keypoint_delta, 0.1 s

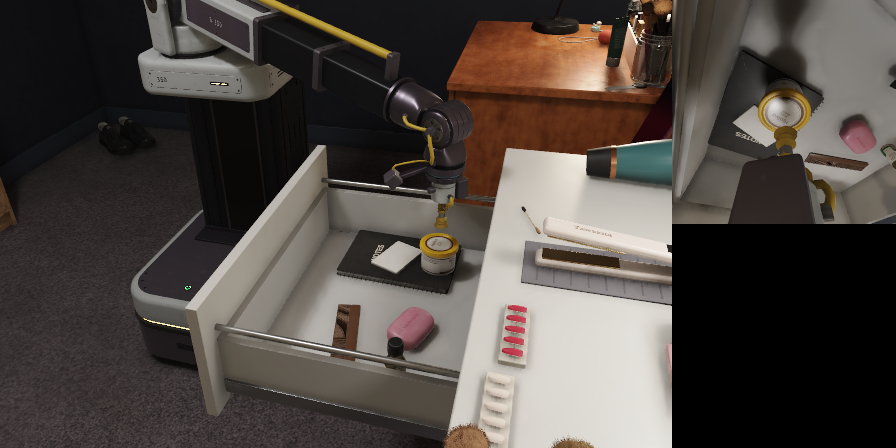R 166 583 928, 0 100 0, 41 0 -91, 40. Camera 687, -2 53 85, 100 4 0

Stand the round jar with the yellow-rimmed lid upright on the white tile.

R499521500516500464484500537
